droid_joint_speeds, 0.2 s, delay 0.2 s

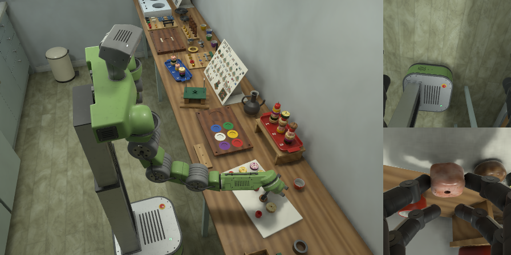R joints 21 15 44 41 54 -91 -115, 683 -310 913, 50 28 -82, -50 87 0, 30, tips 18 -22 146, 18 23 147, -18 16 144, -18 -15 145. L joints 89 30 69 1 137 124 -126, 96 749 1008, 0 0 -100, 100 10 0, 126, tips 18 74 147, 18 -74 147, -18 -74 147, -18 74 147. Torso joints 745. Base. Camera 38 -951 2141, 21 67 -71, 96 -29 0

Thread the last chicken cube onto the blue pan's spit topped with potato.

[-0.48, -0.65, 0.71, 0.49, -0.20, -0.35, 0.96, 0.88, 0.000, 0.000, 0.000, 0.000, 0.000, 0.000, 0.000, 0.000, 0.000, 0.000, 0.000, 0.000, -0.01, -0.02, 0.03, 0.00, -0.01, 0.01, 0.00, 0.00, 0.000, 0.000, 0.000, 0.000, 0.000, 0.000, 0.000, 0.000, 0.000, 0.000, 0.000, 0.000, 0.000, 0.000, 0.000, 0.00]
